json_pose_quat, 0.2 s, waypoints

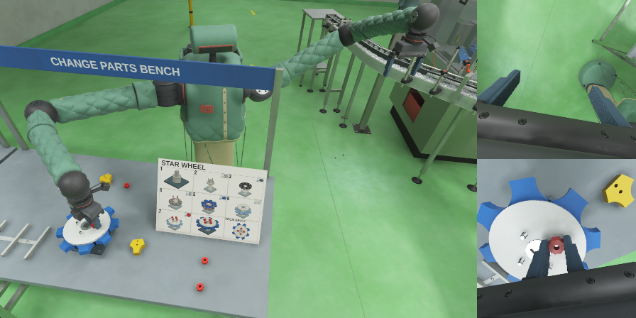R 723 -488 112, 0 0 -100, 57 82 0, 23. L 418 738 515, 0 0 -100, 0 -100 0, 110. Base. Camera 1390 -73 970, -74 12 -66, 14 99 3
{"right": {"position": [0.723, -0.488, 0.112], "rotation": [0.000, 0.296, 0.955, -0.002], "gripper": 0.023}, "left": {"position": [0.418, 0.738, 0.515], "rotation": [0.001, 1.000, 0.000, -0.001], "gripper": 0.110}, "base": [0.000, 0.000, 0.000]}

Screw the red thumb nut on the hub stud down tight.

{"right": {"position": [0.724, -0.488, 0.112], "rotation": [-0.001, 0.503, 0.864, -0.002], "gripper": 0.000}, "left": {"position": [0.418, 0.738, 0.514]}}
